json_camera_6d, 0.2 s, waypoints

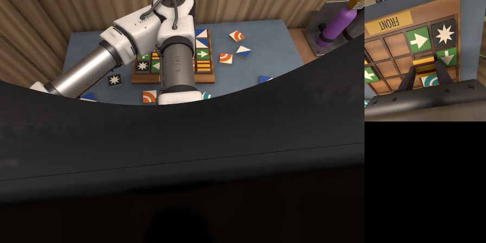R -287 87 530, 0 39 92, -100 8 -4, 49. Base. Head -6 66. Camera 579, 0 -41 -91
{"arm": {"position": [-0.287, 0.087, 0.530], "rotation": [0.089, 0.915, -0.393, -0.996, 0.081, -0.037], "gripper": 0.049}, "base": [0.000, 0.000, 0.000], "head": [-0.104, 1.153]}

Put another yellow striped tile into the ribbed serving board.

{"arm": {"position": [-0.288, 0.090, 0.534], "rotation": [0.093, 0.915, -0.394, -0.996, 0.084, -0.038], "gripper": 0.039}, "base": [0.000, 0.001, 0.000], "head": [-0.090, 1.144]}
